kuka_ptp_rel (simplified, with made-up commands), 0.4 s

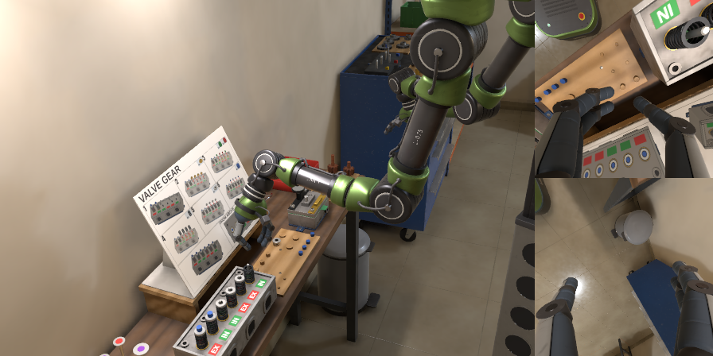R joints 20 21 71 -13 -113 -19, 560 -413 960, 27 -10 -96, 96 -1 27, 126, tips 0 -75 146, 12 74 147, -12 74 147. L joints 13 8 90 -34 -78 -119, 522 385 969, -1 -1 -100, 29 96 -1, 26, tips 0 22 146, 12 -22 147, -12 -21 147. Torso joints 813. Base. Camera -413 1164 1867, 64 -58 -50, -70 -71 -8

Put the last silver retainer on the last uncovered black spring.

R: PTP_REL {A1 -0.04, A2 0.04, A3 -0.06, A4 0.00, A5 0.01, A6 0.05}
L: PTP_REL {A1 -10.00, A2 6.33, A3 -14.16, A4 -2.82, A5 -1.49, A6 14.81}
L: GRIP(26.0)
